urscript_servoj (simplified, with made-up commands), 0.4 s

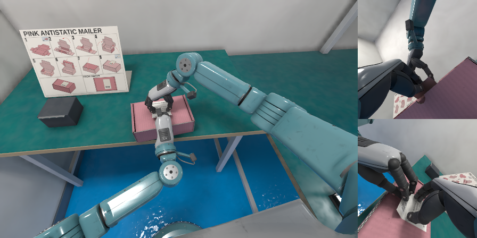R joints 64 19 -54 73 76 -70 -42, 560 -50 89, 4 1 -100, 19 98 2, 40, tips 14 19 124, 21 74 125, 4 74 125. L joints 32 3 -73 86 104 71 -87, 516 -50 97, 88 -1 -47, -47 0 -88, 0, tips 15 -41 124, 21 -52 125, 5 -53 125. Torso joints 297. Base. Head -14 52. Camera 144 -19 546, 60 -15 -78, -25 -97 0
right: servoj([1.1217, 0.3353, -0.9386, 1.2721, 1.3193, -1.2160, -0.7368])
right: rq_move(148)
right: set_thumb([0.014, 0.019, 0.124])
right: set_index([0.021, 0.074, 0.125])
right: set_middle([0.004, 0.074, 0.125])
left: servoj([0.5520, 0.0517, -1.2807, 1.4945, 1.8203, 1.2472, -1.5192])
left: rq_move(255)
left: set_thumb([0.015, -0.041, 0.124])
left: set_index([0.021, -0.052, 0.125])
left: set_middle([0.005, -0.053, 0.125])
set_torso([0.297])
set_base([0.000, 0.000, 0.0000])
set_head([-0.2511, 0.9013])

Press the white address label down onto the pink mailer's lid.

right: servoj([1.1129, 0.3297, -0.9363, 1.2477, 1.3267, -1.2053, -0.7613])
right: set_thumb([0.016, 0.019, 0.125])
left: servoj([0.5490, 0.0540, -1.2789, 1.5159, 1.8232, 1.2497, -1.5385])
left: set_thumb([0.015, -0.040, 0.124])
left: set_index([0.021, -0.054, 0.125])
left: set_middle([0.004, -0.055, 0.125])
set_base([0.000, 0.000, -0.0001])
